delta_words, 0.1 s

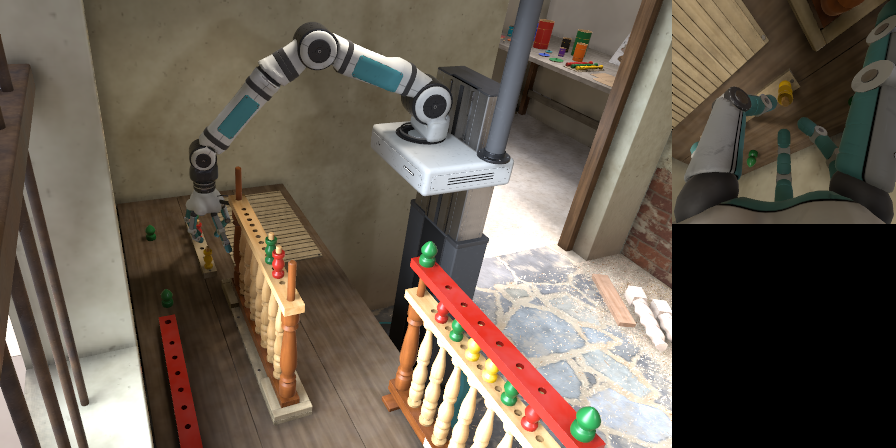R -308 873 1320, 0 100 0, -92 0 -39, 38, tips 0 -27 146, 113 -37 129, 16 22 146, -16 22 147, -111 -36 131. Base. Camera 1004, 4 52 85, 100 -7 0

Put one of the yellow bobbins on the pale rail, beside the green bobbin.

R left 1 down 18 near 2 tipaway 0 open 1t500499500i500500500m500500499r500500500l497499496
